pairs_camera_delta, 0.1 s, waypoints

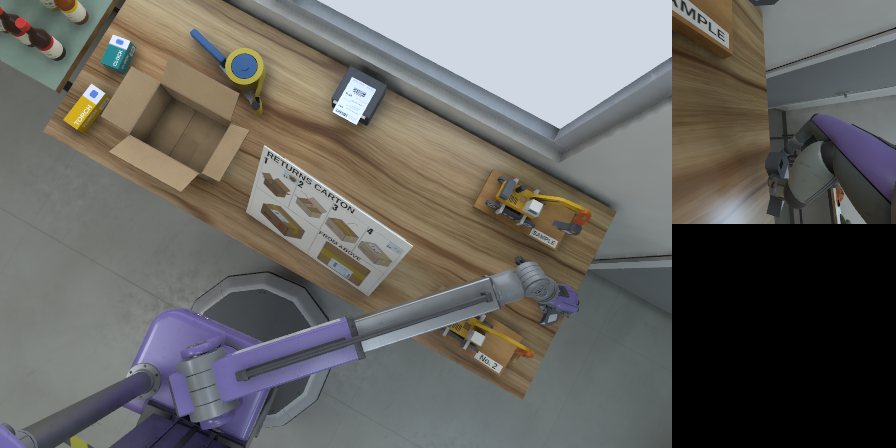R 586 227 1346, 9 62 78, 99 -15 1, 8, tips 15 26 121, 15 66 123, 7 32 72, -8 28 65, -17 31 57. Base. Camera 1416, 1 -10 -99

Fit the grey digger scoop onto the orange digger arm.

position x=+4 y=+26 z=-31 rotation rx=+9.3 ry=+0.4 rz=+5.1 grip=-8 thumb thumb_x=+1 thumb_y=+14 thumb_z=-4 index index_x=+2 index_y=-14 index_z=-3 middle middle_x=+0 middle_y=+0 middle_z=-1 ring ring_x=-1 ring_y=+0 ring_z=-2 little little_x=+1 little_y=+0 little_z=+1 | base forward=+1 left=+1 turn_left=+0.0
